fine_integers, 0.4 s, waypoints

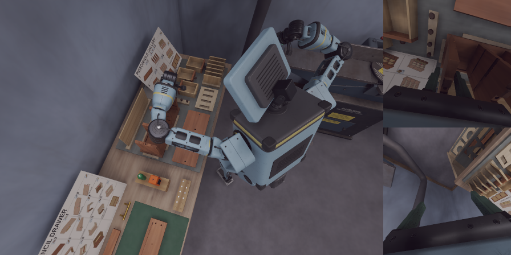R 427 -345 314, 42 1 -91, -1 100 1, 110. L 552 320 180, 15 14 -98, -66 75 0, 34. Base. Camera -71 498 1182, 34 -18 -92, -53 -85 -3
42668,-34504,31370,-66,27030,131,11000,55170,32045,17997,-10401,27546,1144,3385,0,0,0

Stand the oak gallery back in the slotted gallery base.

42567,-34474,31432,-65,27029,132,11000,55703,32891,23997,-9230,28066,1079,2785,-3,9,6
